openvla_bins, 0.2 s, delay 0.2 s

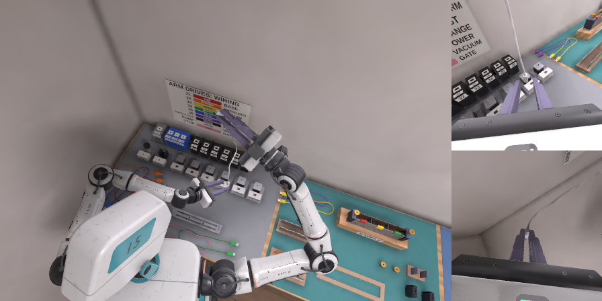R -7 -100 722, -73 -67 13, -56 70 44, 11. L -10 167 1187, 66 -9 74, 56 72 -41, 32. Base. Camera 1274, 3 -51 -86

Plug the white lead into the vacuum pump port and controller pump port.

128 128 128 128 128 128 0 130 126 128 128 128 128 64 128 128 128
